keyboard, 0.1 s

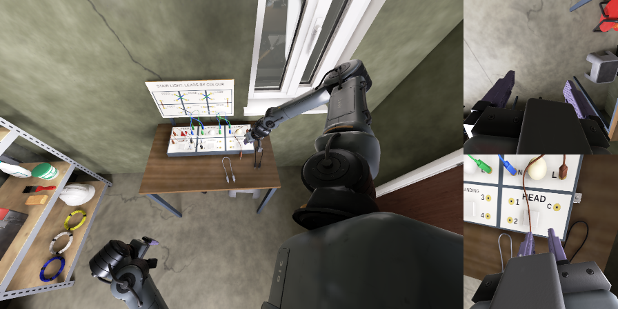R 100 755 580, -26 92 30, 92 14 37, 28. L -332 718 -8, 0 100 0, 36 0 93, 94. Base. Head -69 57. Camera 1668, 0 84 54, 100 0 0

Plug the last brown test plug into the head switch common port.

R> a7 f2 s6 k4 e4 l2
